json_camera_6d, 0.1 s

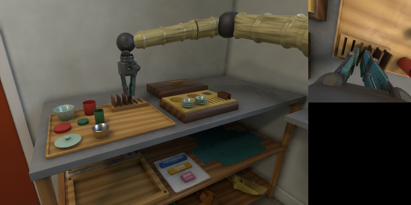R -124 -55 891, 1 93 36, -89 17 -42, 16. Camera 349, -1 -93 -36
{"arm": {"position": [-0.124, -0.055, 0.891], "rotation": [0.453, 0.314, -0.835, -0.892, 0.171, -0.419], "gripper": 0.016}}

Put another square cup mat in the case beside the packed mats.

{"arm": {"position": [-0.124, -0.046, 0.894], "rotation": [0.453, 0.315, -0.834, -0.891, 0.170, -0.420], "gripper": 0.016}}
